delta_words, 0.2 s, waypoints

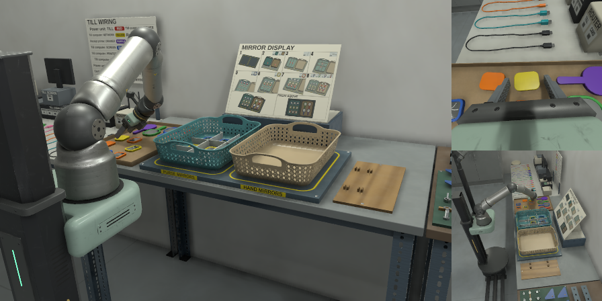R -441 462 1583, -67 68 31, 42 0 91, 72. Base. Camera 479, -1 33 94, 100 4 0

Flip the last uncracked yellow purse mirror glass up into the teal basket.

R right 1 down 14 near 1 tipaway 1 tipleft 2 B500499500
